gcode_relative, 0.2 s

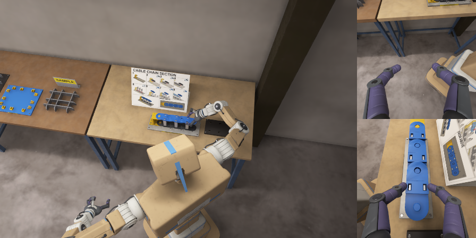R 450 -379 121, 46 45 -77, 69 -72 0, 43, tips 0 -28 145, 0 31 146. L 279 362 190, 48 -49 -72, -72 -70 0, 68, tips 0 43 146, 0 -42 147. Base. Camera -351 228 1895, 41 -27 -87, -57 -82 -1

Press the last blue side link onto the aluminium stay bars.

T1 G91 G1 X-1.4 Y-0.3 Z-3.2 A0.0 B0.0 C0.0 S27.9
T2 G91 G1 X0.0 Y0.0 Z0.0 A0.0 B0.0 C0.0 S68.9
